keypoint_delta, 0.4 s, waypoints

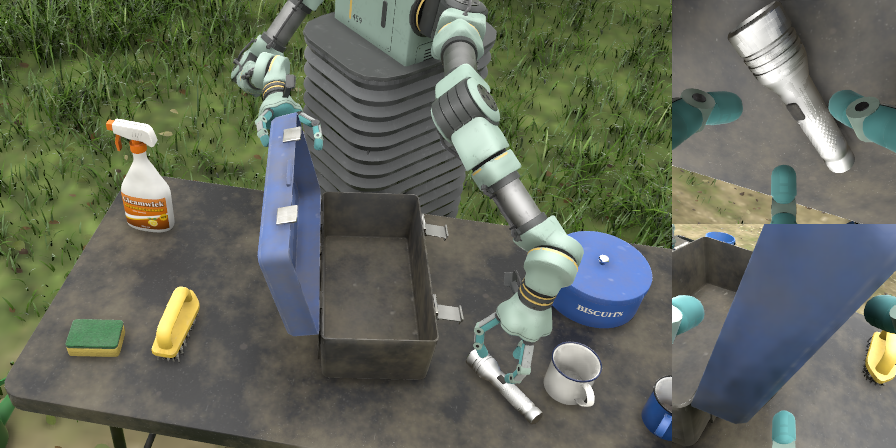R -55 884 1181, 20 21 -96, -95 29 -14, 107, tips 0 -61 147, 53 31 147, -53 31 147. L 350 1031 787, -15 98 -10, 79 18 58, 60, tips 0 39 146, 32 -18 145, -32 -19 146. Camera 1109, 3 67 74, 100 -5 0

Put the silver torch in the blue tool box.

R501502487473511496530492503t500510500i484490500m516490500 L485533515546491444534491446t500500501i502499501m498500501
